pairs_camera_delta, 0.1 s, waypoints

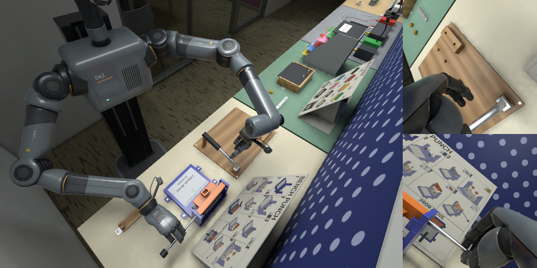R -78 350 703, 34 79 51, 67 17 -72, 2, tips 17 38 123, 24 56 125, 6 56 124, -14 43 56. L 153 81 893, -54 66 52, -46 29 -84, 66, tips 17 -6 124, 27 -88 125, 6 -88 125, -13 -40 67. Base. Camera 874, 4 -59 -80

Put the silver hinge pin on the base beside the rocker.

R: position x=+21 y=-19 z=+14 rotation rx=-0.2 ry=+0.5 rz=+0.6 grip=-2 thumb thumb_x=+3 thumb_y=+22 thumb_z=-10 index index_x=-1 index_y=-13 index_z=-5 middle middle_x=+0 middle_y=-9 middle_z=-5 ring ring_x=+0 ring_y=+0 ring_z=+0 | L: position x=+1 y=+0 z=-1 rotation rx=-0.2 ry=+0.3 rz=+0.0 grip=+1 thumb thumb_x=+0 thumb_y=+0 thumb_z=+0 index index_x=+0 index_y=+0 index_z=+0 middle middle_x=+0 middle_y=+0 middle_z=+0 ring ring_x=+0 ring_y=+0 ring_z=-1 | base forward=+0 left=+0 turn_left=-0.1
